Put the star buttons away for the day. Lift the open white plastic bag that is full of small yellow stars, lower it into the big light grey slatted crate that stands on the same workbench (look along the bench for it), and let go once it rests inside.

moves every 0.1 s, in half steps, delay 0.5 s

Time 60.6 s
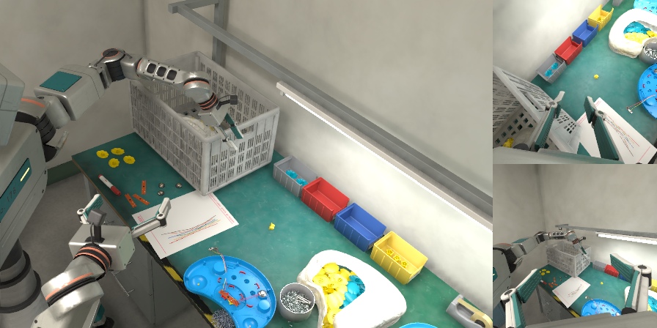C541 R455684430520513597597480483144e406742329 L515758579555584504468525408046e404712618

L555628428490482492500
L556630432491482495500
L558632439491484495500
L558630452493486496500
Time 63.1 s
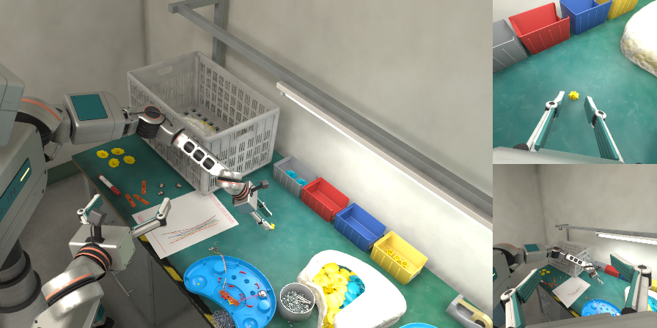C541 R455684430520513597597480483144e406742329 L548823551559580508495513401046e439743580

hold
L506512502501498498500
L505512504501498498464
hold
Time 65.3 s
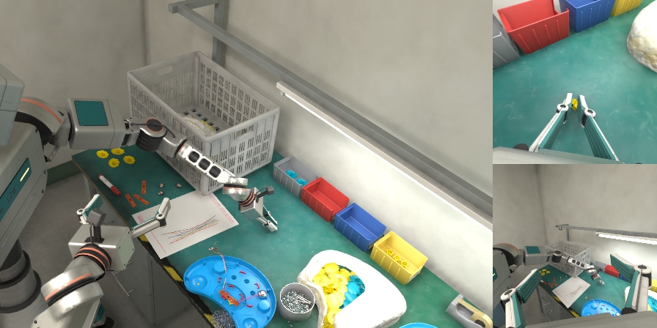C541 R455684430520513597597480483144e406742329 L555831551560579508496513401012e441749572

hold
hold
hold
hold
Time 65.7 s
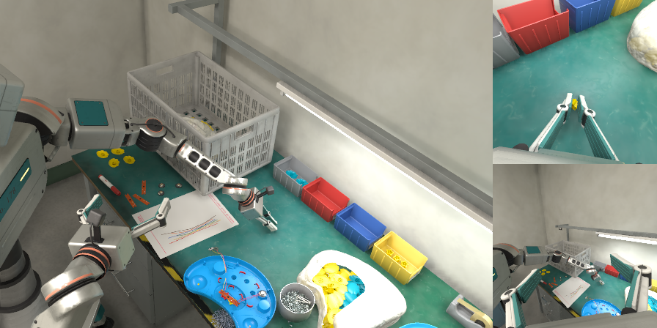C541 R455684430520513597597480483144e406742329 L555831551560579508496513401012e441749572

hold
hold
hold
hold
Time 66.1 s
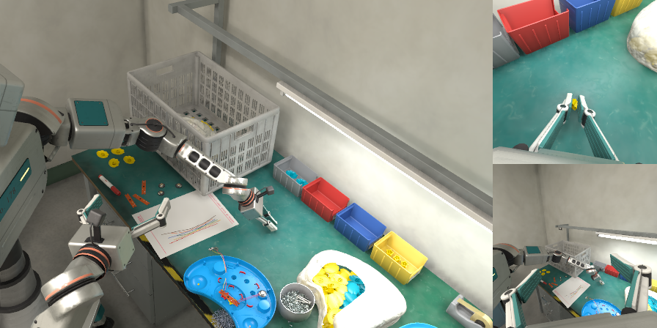C541 R455684430520513597597480483144e406742329 L555831551560579508496513401012e441749572

hold
hold
hold
hold
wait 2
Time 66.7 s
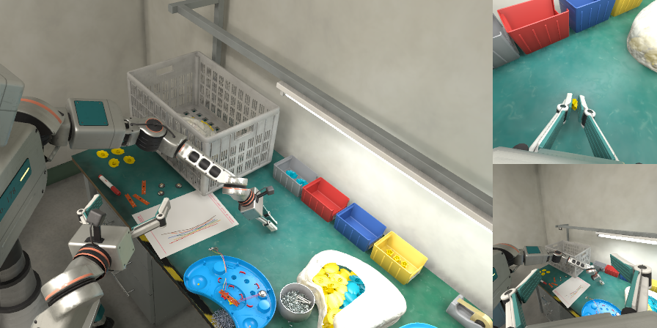C541 R455684430520513597597480483144e406742329 L555831551560579508496513401012e441749572

hold
hold
hold
hold
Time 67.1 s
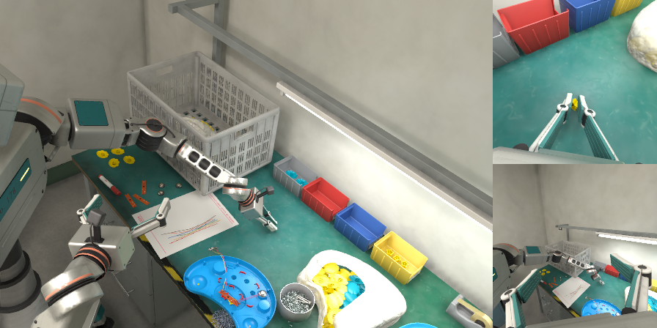C541 R455684430520513597597480483144e406742329 L555831551560579508496513401012e441749572

hold
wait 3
L497492503
L491476503
L483448501
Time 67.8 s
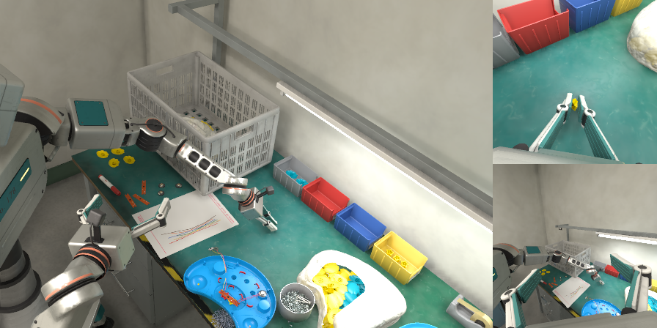C541 R455684430520513597597480483144e406742329 L555831551560579508496513401012e441749572

L476422496
L469402498502502501500
L465396505
L460390514503506503500
L452386524503508503500
L446380535505512504500e458420577
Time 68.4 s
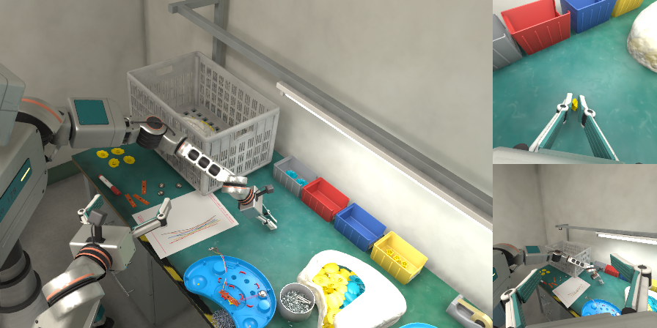C541 R456684430520513597597481483144e406742329 L554828552560579508496513401012e440747575

L439376545507514504500
L436376553509516505500
L433376558508516507500
L432378560508518507500
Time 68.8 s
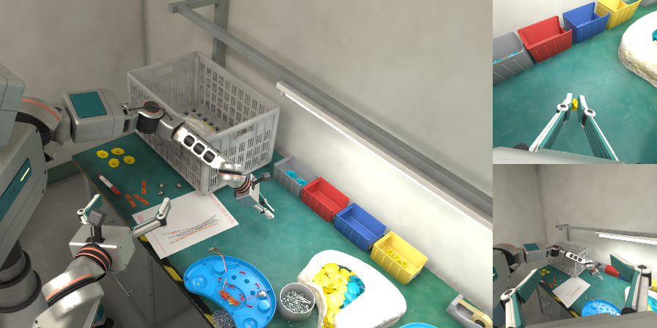C541 R456684430520513597597480483144e406742329 L549813552560579509495514401012e438737584

L431378562508518507500
L431378562509518505500
L431378564509518505500
L429382567511518506500
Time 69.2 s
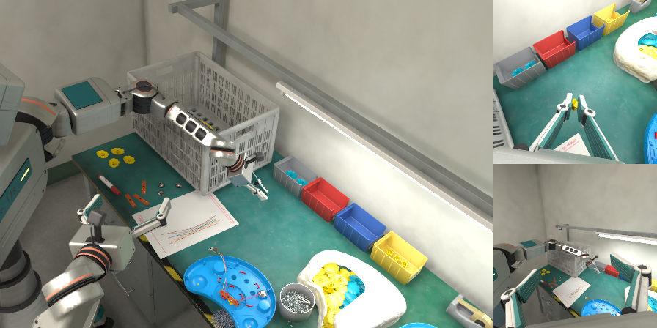C541 R455684430520513597597480483144e406742329 L541794558560580507489518402012e430726597

L427388575512520508500
L424398583512520508500
L421408592515522507500
L420422602515522507500
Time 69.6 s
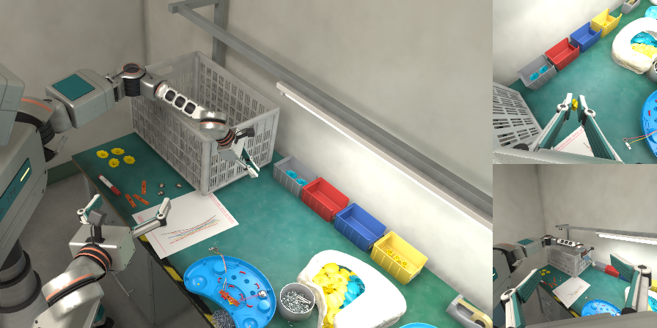C541 R455684430520513597597480483144e406742329 L530776568559581506479522405012e420717607

L417436612516522508500
L417450618518522508500
L418464622518522508500
L418478627520522509500
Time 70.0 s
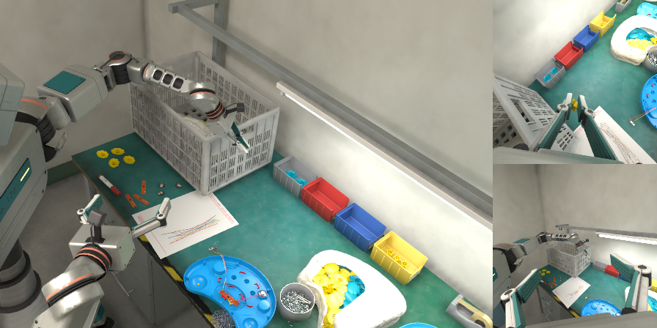C541 R455684430520513597597480483144e406742329 L520758579557582505470527409012e408712616

L419490631520522509500
L421500632520522509500
L422504634520522509500
L423508632520522509500
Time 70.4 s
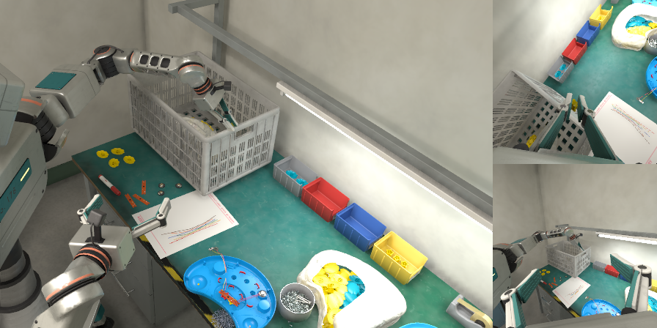C541 R455684430520513597597480483144e406742329 L508747595556583506459533415012e395712623

L423512632520522509500
L423522631520520511500
L427534627517520512500
L435544613515518511500
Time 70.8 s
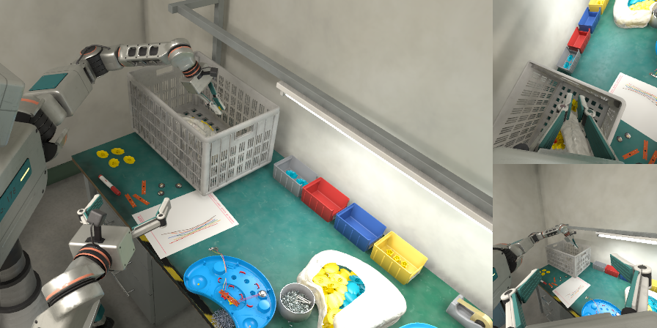C541 R455684430520513597597480483144e406742329 L495744615553584508448540425012e383717628

L444548600513516513500e468528502
L458544577511514510500
L469536555508510509500
L482522534
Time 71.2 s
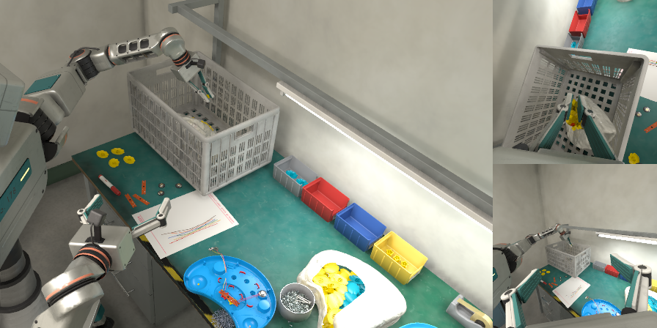C541 R455684430520513597597480483144e406742329 L485745633551585510439545435012e373722630

hold
L496504507
hold
hold
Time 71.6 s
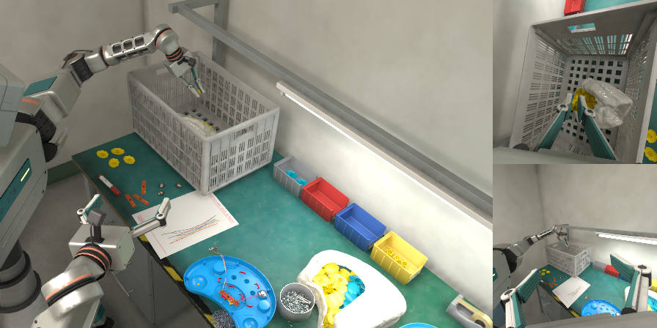C541 R455684430520513597597480483144e406742329 L475752652547587512430546446012e367727631

hold
hold
hold
hold
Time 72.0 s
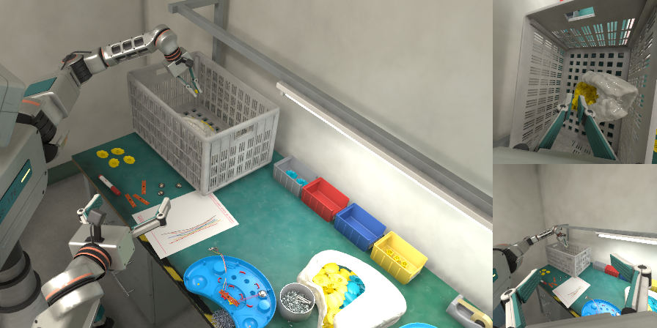C541 R455684430520513597597480483144e407742329 L473755656546588513427545448012e366728631

hold
hold
hold
hold
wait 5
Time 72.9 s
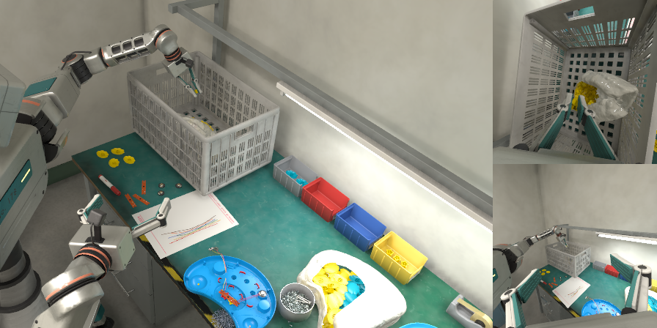C541 R455684430520513597597480483144e406742329 L473755656545588513427545448012e366728631

hold
hold
hold
hold
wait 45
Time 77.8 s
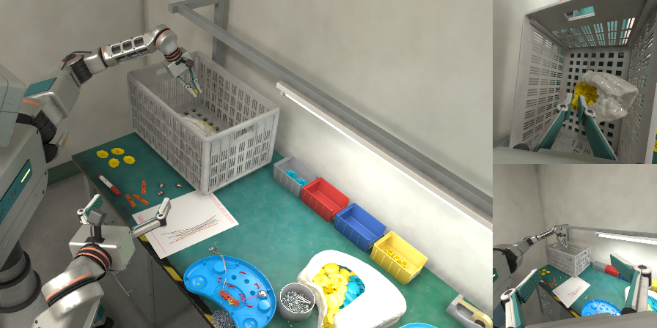C541 R455684430520513597597480483144e406742329 L473755656545588513427545448012e366728631

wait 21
L501512503499500502500
L504528506499500504500
L507552511499500508500
L512570514498498512500
L513586517498498514500
L515594520496498513500
L513598519496498513500
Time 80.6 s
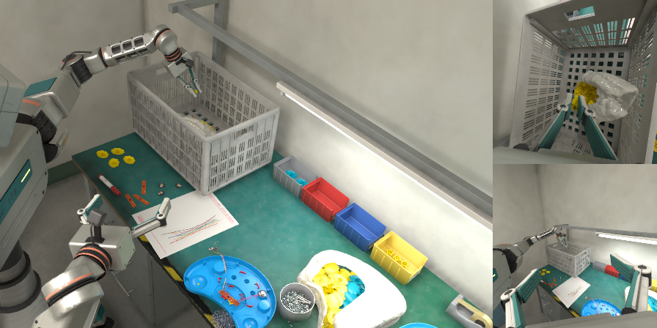C541 R455684430520513597597480483144e406742329 L473755656545588513427545448012e366728631

L513596519496498513500
L510586516496498513500e537484495
L510576514496498511500e535486495
L507566511497498509500e533486494
